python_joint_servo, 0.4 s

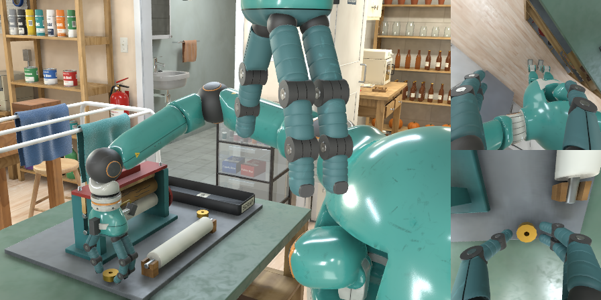R joints 80 87 -84 101 -84 70 75, 436 -407 895, 0 0 -100, -72 70 0, 44, tips 0 -31 146, 12 30 147, -12 30 146. L joints 143 73 -79 96 -44 115 -25, 316 195 1325, 0 0 -100, 0 -100 0, 126, tips 0 75 145, 12 -74 147, -12 -74 147. Torso joints 476. Base. Camera 449 521 1416, -26 -93 -27, -96 27 1
right.servo_j([1.393, 1.526, -1.459, 1.771, -1.472, 1.225, 1.311])
right.gripper.move(0.044)
right.move_thumb(0.000, -0.031, 0.146)
right.move_index(0.012, 0.030, 0.147)
right.move_middle(-0.012, 0.030, 0.146)
left.servo_j([2.493, 1.275, -1.385, 1.682, -0.763, 2.010, -0.437])
left.gripper.move(0.126)
left.move_thumb(0.000, 0.075, 0.145)
left.move_index(0.012, -0.074, 0.147)
left.move_middle(-0.012, -0.074, 0.147)
torso.move(0.476)
base.move(0.000, 0.000, 0.000)

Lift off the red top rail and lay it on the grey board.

right.servo_j([1.490, 1.593, -1.385, 1.782, -1.392, 1.387, 1.281])
right.move_thumb(0.000, -0.031, 0.145)
right.move_index(0.012, 0.030, 0.146)
